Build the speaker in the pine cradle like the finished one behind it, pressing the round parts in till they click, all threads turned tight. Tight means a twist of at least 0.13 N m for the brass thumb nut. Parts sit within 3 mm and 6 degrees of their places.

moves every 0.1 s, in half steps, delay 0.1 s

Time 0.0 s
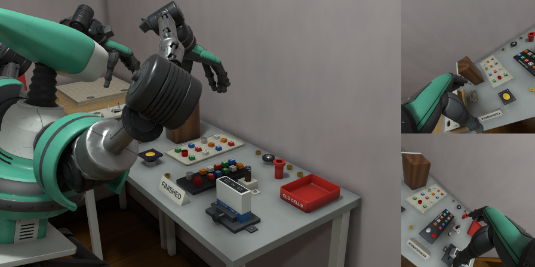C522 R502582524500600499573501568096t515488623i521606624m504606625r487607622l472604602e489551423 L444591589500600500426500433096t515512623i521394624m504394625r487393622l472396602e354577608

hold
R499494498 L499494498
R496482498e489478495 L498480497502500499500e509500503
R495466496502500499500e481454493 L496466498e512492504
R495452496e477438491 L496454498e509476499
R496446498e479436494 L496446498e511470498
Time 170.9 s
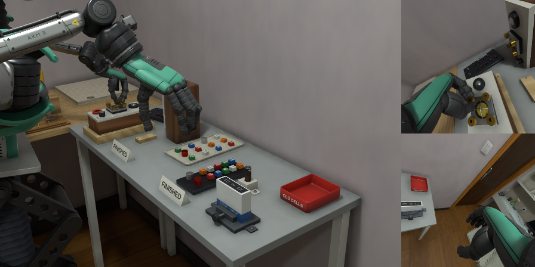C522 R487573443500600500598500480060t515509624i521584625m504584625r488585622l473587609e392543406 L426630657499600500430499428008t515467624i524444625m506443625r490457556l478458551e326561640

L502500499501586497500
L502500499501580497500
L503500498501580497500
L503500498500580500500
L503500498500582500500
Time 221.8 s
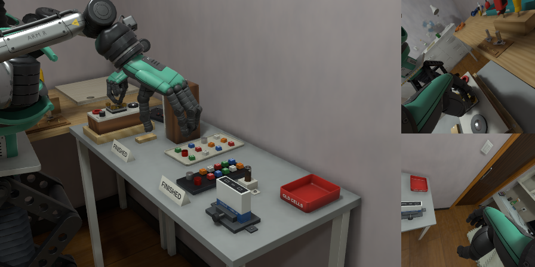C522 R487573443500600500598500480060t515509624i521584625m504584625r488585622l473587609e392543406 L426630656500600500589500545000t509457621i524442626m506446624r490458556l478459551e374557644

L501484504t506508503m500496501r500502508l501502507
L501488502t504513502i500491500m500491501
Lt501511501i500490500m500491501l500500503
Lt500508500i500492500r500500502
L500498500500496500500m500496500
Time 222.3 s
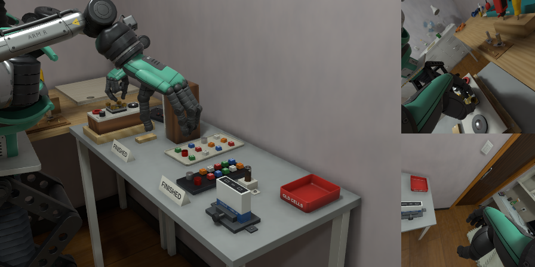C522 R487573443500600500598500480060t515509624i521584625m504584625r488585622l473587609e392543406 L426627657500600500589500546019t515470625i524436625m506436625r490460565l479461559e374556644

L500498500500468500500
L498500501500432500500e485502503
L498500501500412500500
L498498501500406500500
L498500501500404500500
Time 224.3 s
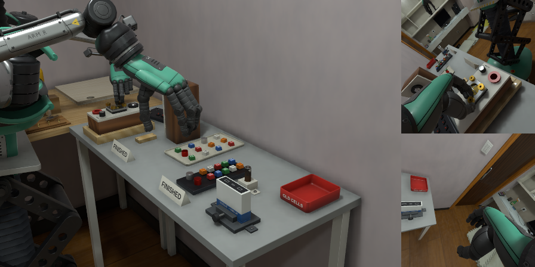C522 R487573443500600500598500480060t515509624i521584625m504584625r488585622l473587609e392542406 L425631658500600499470500595014t515468624i524439626m506439625r490460566l479461560e351559646

Lt500501500i500506500m500505500
Li500501500m500505500
Lt500490497i499505498m500503498r500500499l500500499
L499500503t502479493i498509496m500506496r500500497l500500497
Lt502479493m499506496l501500497
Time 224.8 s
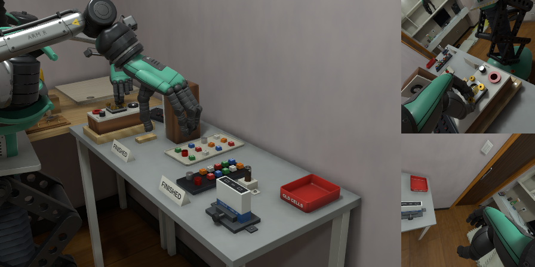C522 R487573443500600500598500480060t515509624i521584625m504584625r488585622l473587609e392542406 L425631658500600500470500595010t515468624i524443626m506443625r490460566l479461559e351559646

L500498500500502500500t502482494r500500497
L500498500502520499500m499508496r500500497l501499497
L500498500502538499500
L502500499500546500500t501484494i498510496r500500497e543492500
L500500500500546500500m500507497r500500497l500500498
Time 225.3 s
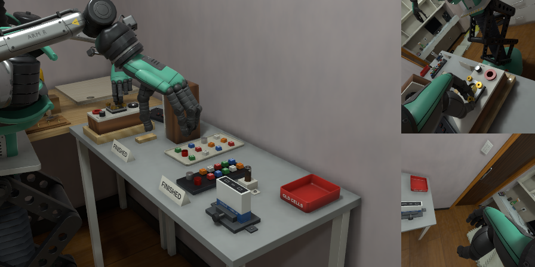C522 R487573443500600500598500480060t515509624i521584625m504584625r488585622l473587609e392542406 L425631658500600500488500599008t517465624i524442626m505443624r490460561l479460555e354559646

L500498500500546500500t499481493i497512496l500500498
L500498500500548500500t498479492i496514495m500508497r500499497l500500498
L498500501500548500500t497477491i496516494m500508496l500499498
L497500499501548502500t495477491i497517493
L497500499501548502500r499499499
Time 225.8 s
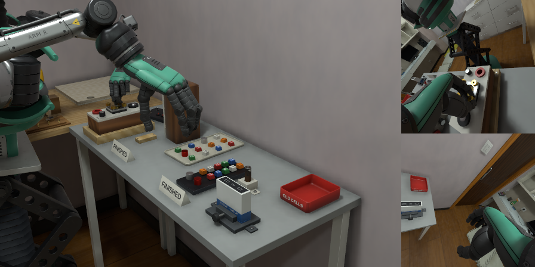C522 R488573443500600500598500480060t515509624i521584625m504584625r488585622l473587609e392543406 L426631658501600500531500595006t522464624i524440626m505445624r491459557l479459552e365559646

L498500501500548500500t492478491l500499499
L498500501500546500500e526492495
L497500499500546500500t490479491m501506497r500498499
L496500501501548502500
L497500502500548500500i496516494m501504498
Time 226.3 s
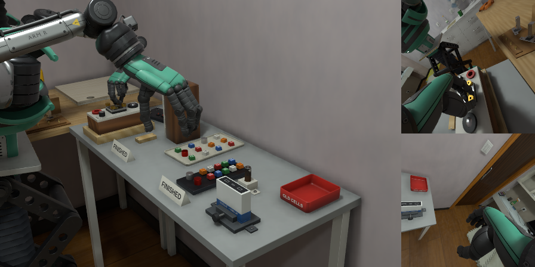C522 R488573443500600500598500480060t515509624i521584625m504584625r488585622l473587609e392543406 L426631657500600499568500573005t520463624i525441626m505447624r490457556l478458551e372558645

L497500502502548499500
L495500503502544499500t491479490m501502498
L495500503500528500500
Lt490478490m501500499
Lt500479491i495522491m500499501
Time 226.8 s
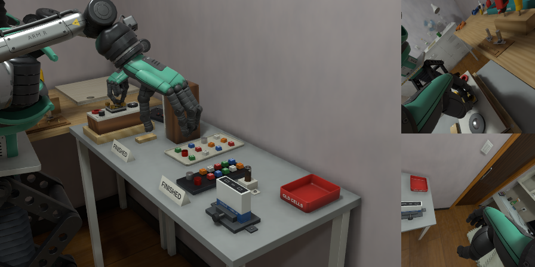C522 R488573443500600500598500480060t515509624i521584625m504584625r488585622l473587609e392543406 L426630657500600499589501546000t509460622i525440626m506450622r490457556l478458550e374557644

L499502506502500499500t510484494i496517494m499505498
hold
L503502505t511492498
L503496505t510497501i497507497m500507497r500501502l500501501e502490499
L503490505t509508504i499501499m501500499r500503506l501501503
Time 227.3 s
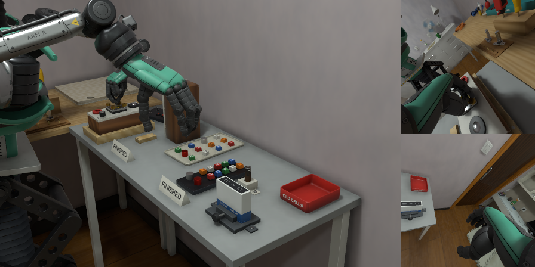C522 R487573443500600500598500480060t515509624i521584625m504584625r488585622l473587609e392543406 L425630657500600499589501546000t506449618i524446625m505445625r490457556l478458550e374557644

L503482505t508515506i500496500m501496500r500502507l501502507
L502480503t508517506i500497500m500498500r500501505l500502505
Lt503516504i500490501m500493501r500500502l500501503
L500496500t501512501i500491500m500492500r500500502l500500502
Lm500493500
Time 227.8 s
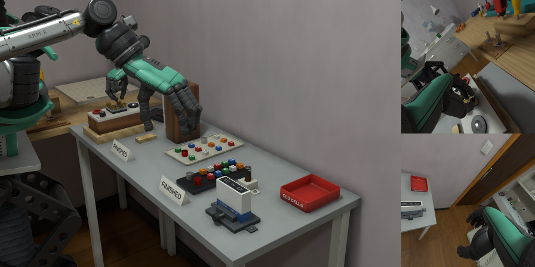C522 R488573444500600500598500480060t515509624i521584625m504584625r488585622l473587609e392542406 L426627658500600500589500546013t515467624i524439625m506439626r490459563l478461557e374555644

Lt500504500r500500502
Lt500501500r500500502l500500502
hold
Lr500501501
hold
L500500500500494500500
L500500500500462500500
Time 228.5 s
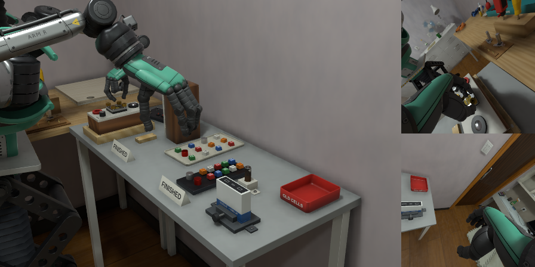C522 R487573443500600500598500480060t515509624i521584625m504584625r488585622l473587609e392542406 L425627658500600500589500546024t515473624i524434625m506434625r490460566l478461560e374555644

L500500500500426500500
L498500501500408500500
L498498501500406500500e458502509
L498498501500406500500
L498498501500406500500
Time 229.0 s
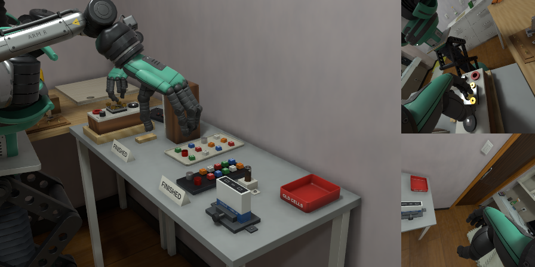C522 R487573444500600500598500480060t515509624i521584625m504584625r488585622l473587609e392543406 L425627658500600500545500589024t515473624i524434625m506434625r490460566l478461560e367557646

L497498499500406500500
L497500499500412500500
L500506500499444498500
L503512501e484498498
L504516499e502496499
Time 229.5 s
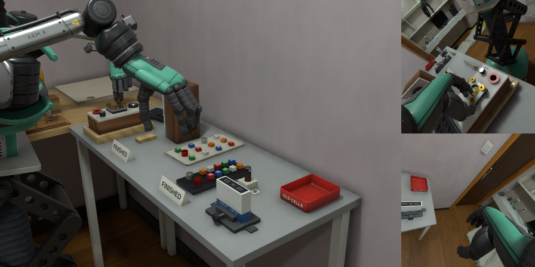C522 R487573443500600500598500480060t515509624i521584625m504584625r488585622l473587609e392543406 L425627658500600500471500596024t515473624i524434625m506434625r490460566l478461560e350558646

L503516501500500500500t500497500i500502500m500503500
L500512500t500495500i500504500m500505500
L499504498t500495500m500505500
Lt500495500i500504500m500505500
Lt500496500i500504500m500505500
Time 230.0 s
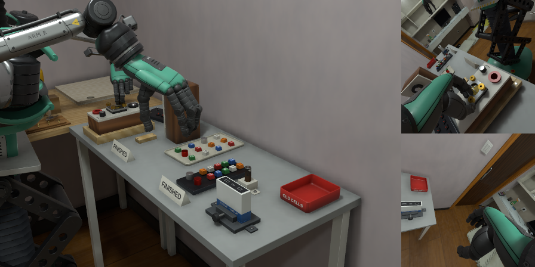C522 R487573443500600500598500480060t515509624i521584625m504584625r488585622l473587609e392543406 L426630658500600500470500595016t515469624i524437625m506438625r490460566l478461560e351558646

Lt500498500i500504500m500505500
Lt500501500i500504500m500503500
Lt500494498i499501499m500502498
Lt501484495i498505498m499506497r500499498l501500498
Lt502475490i498509496m499510494r500500497
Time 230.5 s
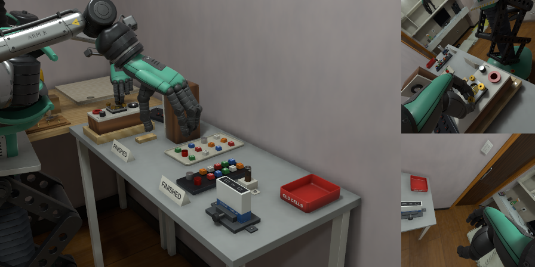C522 R487573443500600500598500480060t515509624i521584625m504584625r488585622l473587609e392543406 L426631658500600500470500595011t515468625i524441625m506442626r490460566l478461560e351558646

L500500500500504500500t503474490i498511496m499512495l501500497
L502498499500520500500t503476490r500500497
L502498499500536500500m500511495r500500497l501500498
L502500499500546500500i498511496m500511494r500500497l500500498
L502498499500548500500r500500497l500500498
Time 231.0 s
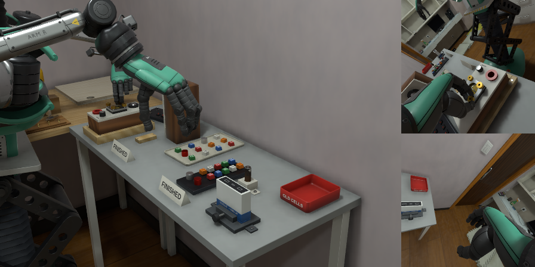C522 R487573443500600500598500480060t515509624i521584625m504584625r488585622l473587609e392543406 L426631658500600500483500599007t516464624i524441625m505443625r490460562l479461556e355559646

L499498498500548500500
L499498498500548500500t497478491i498513495m500509495r500499497l500499498e538494496
L499498498500546500500
L500498500502546499500
L498498501502548499500t492479491m500507496r499499498l500499498
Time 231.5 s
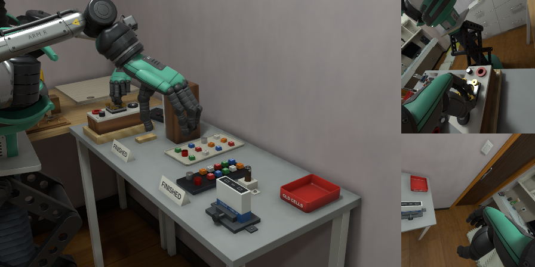C522 R488573443500600500598500480060t515509624i521584625m504584625r488585622l473587609e392543406 L426631658500600500526500596006t521463624i525439625m506445624r491459558l479460553e365558646

L498498501500548500500
L498498501501548502500
L497498499501548502500i496516494m500505498r500498499l500499499e523492494
L496498501500546500500
L497498502500546500500
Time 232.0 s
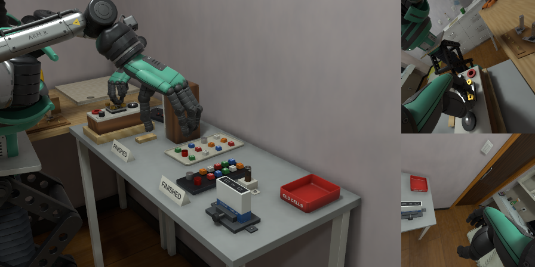C522 R488573443500600500598500480060t515509624i521584625m504584625r488585622l473587609e392542406 L426631657500600500565500576004t517462623i525438626m505448623r490458556l478458551e372558645

L497500502500548500500t496480492m501502499
L497500502502544499500t501481492i496519493m501502499
L497500502502528499500
hold
Lt507486495i495520492m499506496
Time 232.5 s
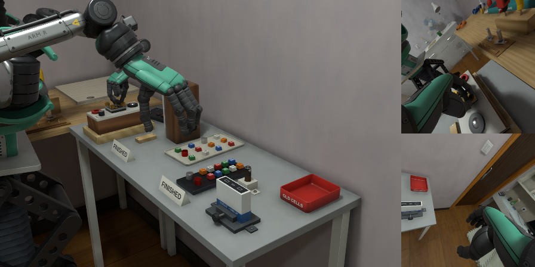C522 R488573443500600500598500480060t515509624i521584625m504584625r488585622l473587609e392542406 L426631657500600500588500547000t509457621i525439626m506450622r490457555l478458551e374557644

Lt509484494i496515495m499506497
L500500507t507488496i497511497m499505498
L500496507t502495499i500504499m500501500
L500490507t500501500i501500500m501500500e500488500
L499484506t500502500i501500499m501498500
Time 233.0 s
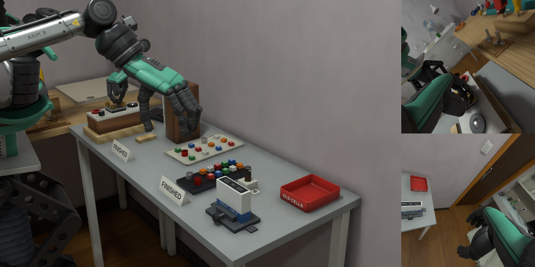C522 R488573443500600500598500480060t515509624i521584625m504584625r488585622l473587609e392542406 L426630657500600500589500546000t508455621i525438626m506449623r490457555l478458551e374557644

L501482504t499499499i500503499m500502499
L499488503500500500500t499499499i500501499m500502498
Lt502507501i500496500m500493500r500502504l500502503
Lt504513503i499492500m500489501r500501503l500501503
Lt505513503i499495500m500489501r500502507l501502506
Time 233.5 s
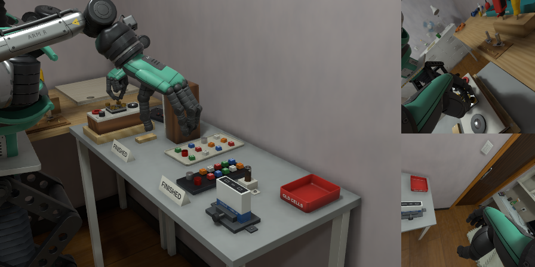C522 R487573444500600500598500480060t515509624i521584625m504584625r488585622l473587609e392543406 L426627658500600500589500546005t509460621i525437625m507444624r490458557l478459552e374555644

Lt504509502r500501504l501501504
Lt502505501l500500503
L498498501t501503500r500500502l500500502
Lr500500502
Lt501501500r500500502
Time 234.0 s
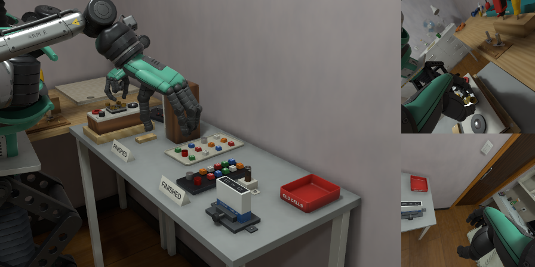C522 R487573443500600500598500480060t515509624i521584625m504584625r488585622l473587609e392543406 L426627658500600500589500546023t514472624i524433625m507434625r490459563l478460557e374555644

Lr500500502l501500501
L500500500500478500500r500500502
L500500500501442502500
L498500501500416500500l500501501
L499500503500406500500e464506507
L498498501500406500500
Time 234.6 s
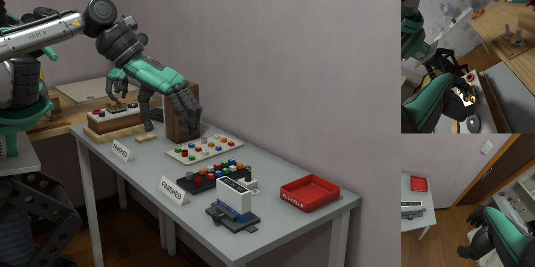C522 R488573443500600500598500480060t515509624i521584625m504584625r488585622l473587609e392543406 L426627658500600500567500574024t515473624i524433625m507434625r490460566l479460559e371557645

L498498501500406500500
L499498498499406498500
L499498498499406498500e417498502
L497502499500426500500
L498508497500462500500
